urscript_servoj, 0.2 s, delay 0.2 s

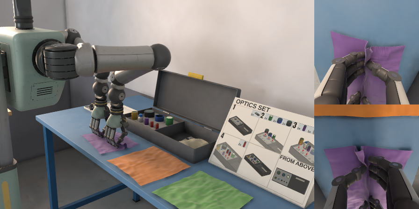R joints 92 20 -117 114 -64 -8 4, 403 -76 16, -1 0 -100, -100 5 1, 3, tips 0 -9 141, 23 13 145, 0 12 145, -23 12 145. L joints 94 18 -119 111 -62 -6 -3, 416 67 16, -1 0 -100, 100 -5 -1, 1, tips 0 8 141, 23 -11 145, 0 -11 145, -23 -11 145. Torso joints 790. Base. Camera -431 -1202 647, 66 69 -30, 72 -69 2
servoj([1.6036, 0.3548, -2.0495, 1.9840, -1.1242, -0.1449, 0.0678]) # right
rq_move(248) # right
set_thumb([0.000, -0.009, 0.141]) # right
set_index([0.023, 0.013, 0.145]) # right
set_middle([0.000, 0.012, 0.145]) # right
set_ring([-0.023, 0.012, 0.145]) # right
servoj([1.6357, 0.3070, -2.0849, 1.9311, -1.0859, -0.0982, -0.0446]) # left
rq_move(252) # left
set_thumb([0.000, 0.008, 0.141]) # left
set_index([0.023, -0.011, 0.145]) # left
set_middle([0.000, -0.011, 0.145]) # left
set_ring([-0.023, -0.011, 0.145]) # left
set_torso([0.790])
set_base([0.000, 0.000, 0.0000])

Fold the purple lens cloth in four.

servoj([1.6047, 0.3532, -2.0487, 1.9758, -1.1250, -0.1426, 0.0620]) # right
rq_move(255) # right
set_thumb([0.000, -0.005, 0.141]) # right
set_index([0.023, 0.009, 0.145]) # right
set_middle([0.000, 0.009, 0.145]) # right
set_ring([-0.023, 0.008, 0.145]) # right
servoj([1.6367, 0.3068, -2.0837, 1.9323, -1.0868, -0.0977, -0.0434]) # left
rq_move(254) # left
set_thumb([0.000, 0.005, 0.141]) # left
set_index([0.023, -0.008, 0.145]) # left
set_middle([0.000, -0.007, 0.144]) # left
set_ring([-0.023, -0.007, 0.145]) # left
set_base([0.000, 0.000, -0.0005])
